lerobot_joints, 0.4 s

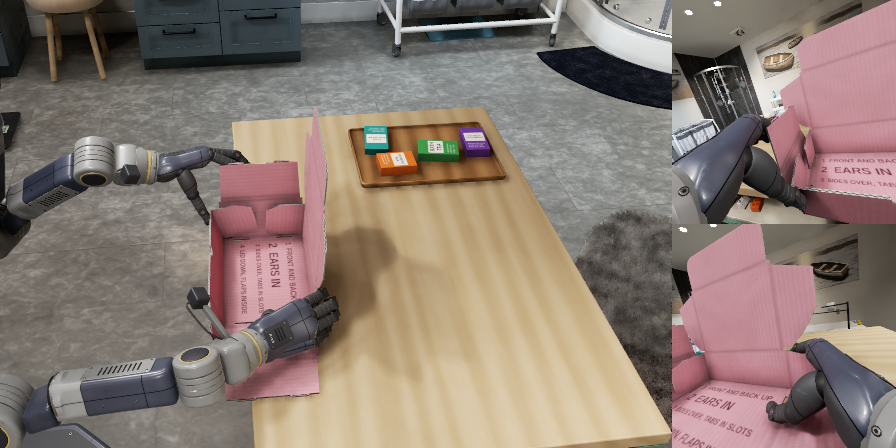R joints 25 21 -19 80 76 -47 -20, 609 -109 890, 30 81 -50, 90 -6 43, 63, tips 16 10 123, 21 87 125, 3 88 125, -12 90 122, -27 79 111. L joints -16 1 -6 123 -34 -58 52, 505 127 951, 64 -16 -75, -73 -42 -53, 95, tips 13 10 124, 21 -100 126, 4 -101 125, -12 -102 122, -28 -101 104. Torso joints 533. Base. Camera 524 -1054 1783, 12 79 -61, 99 -14 1
{"right_j1.pos": 24.5, "right_j2.pos": 20.8, "right_j3.pos": -19.1, "right_j4.pos": 79.5, "right_j5.pos": 76.5, "right_j6.pos": -46.6, "right_j7.pos": -20.2, "right_grip.pos": 65, "right_thumb_x.pos": 15.9, "right_thumb_y.pos": 10.0, "right_thumb_z.pos": 123.4, "right_index_x.pos": 20.6, "right_index_y.pos": 87.1, "right_index_z.pos": 125.2, "right_middle_x.pos": 3.4, "right_middle_y.pos": 88.5, "right_middle_z.pos": 125.0, "right_ring_x.pos": -12.5, "right_ring_y.pos": 89.6, "right_ring_z.pos": 121.7, "right_little_x.pos": -27.3, "right_little_y.pos": 79.2, "right_little_z.pos": 111.1, "left_j1.pos": -15.6, "left_j2.pos": 1.5, "left_j3.pos": -6.5, "left_j4.pos": 123.4, "left_j5.pos": -33.6, "left_j6.pos": -58.3, "left_j7.pos": 52.3, "left_grip.pos": 99, "left_thumb_x.pos": 13.4, "left_thumb_y.pos": 9.6, "left_thumb_z.pos": 123.6, "left_index_x.pos": 21.2, "left_index_y.pos": -99.7, "left_index_z.pos": 125.7, "left_middle_x.pos": 4.1, "left_middle_y.pos": -101.1, "left_middle_z.pos": 125.1, "left_ring_x.pos": -12.5, "left_ring_y.pos": -101.6, "left_ring_z.pos": 122.0, "left_little_x.pos": -27.8, "left_little_y.pos": -101.0, "left_little_z.pos": 104.1, "t1.pos": 532.9, "forward.pos": 0.0, "left.pos": 0.0, "turn_left.pos": 0.0}

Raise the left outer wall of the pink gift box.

{"right_j1.pos": 24.1, "right_j2.pos": 20.4, "right_j3.pos": -19.2, "right_j4.pos": 78.1, "right_j5.pos": 77.3, "right_j6.pos": -46.1, "right_j7.pos": -22.3, "right_grip.pos": 69, "right_thumb_x.pos": 2.9, "right_thumb_y.pos": 5.1, "right_thumb_z.pos": 121.9, "right_index_x.pos": 20.7, "right_index_y.pos": 84.4, "right_index_z.pos": 126.0, "right_middle_x.pos": 3.4, "right_middle_y.pos": 88.7, "right_middle_z.pos": 125.0, "right_ring_x.pos": -12.4, "right_ring_y.pos": 89.4, "right_ring_z.pos": 121.7, "right_little_x.pos": -26.8, "right_little_y.pos": 79.0, "right_little_z.pos": 111.2, "left_j1.pos": -15.9, "left_j2.pos": 3.0, "left_j3.pos": -6.8, "left_j4.pos": 121.7, "left_j5.pos": -35.4, "left_j6.pos": -57.7, "left_j7.pos": 51.5, "left_grip.pos": 96, "left_thumb_x.pos": 16.8, "left_thumb_y.pos": 6.0, "left_thumb_z.pos": 124.9, "left_index_x.pos": 22.0, "left_index_y.pos": -100.2, "left_index_z.pos": 126.0, "left_middle_x.pos": 4.2, "left_middle_y.pos": -101.5, "left_middle_z.pos": 125.0, "left_ring_x.pos": -12.4, "left_ring_y.pos": -101.1, "left_ring_z.pos": 121.7, "left_little_x.pos": -27.7, "left_little_y.pos": -100.5, "left_little_z.pos": 104.3, "t1.pos": 532.3, "forward.pos": 0.0, "left.pos": 0.0, "turn_left.pos": 0.0}
